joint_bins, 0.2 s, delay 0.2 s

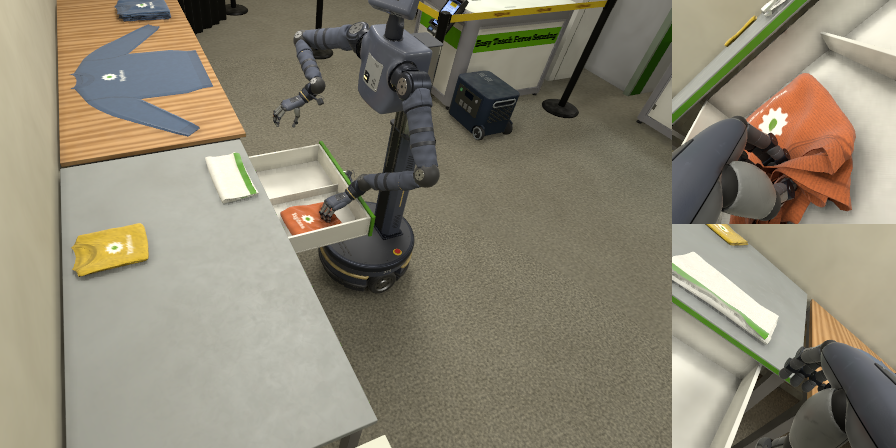R joints 57 58 -100 137 -3 -79 96, 424 -183 917, 25 -1 -97, 97 0 25, 65, tips 15 7 125, 21 87 125, 4 87 125, -13 87 122, -28 89 109. L joints 7 50 -72 102 -39 -51 103, 374 224 693, 25 0 -97, -97 1 -25, 4, tips 16 -44 122, 21 -61 125, 5 -65 124, -13 -60 122, -27 -61 109. Torso joints 760. Base. Camera 1016 1498 2026, -34 -63 -69, -91 40 8

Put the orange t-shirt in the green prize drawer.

128 128 128 128 128 128 128 173 128 128 128 128 128 128 128 128 128 128 128 128 128 128 128 128 128 128 129 130 128 127 0 128 128 128 128 128 128 128 128 128 128 128 128 128 128 128 128 128 128 128
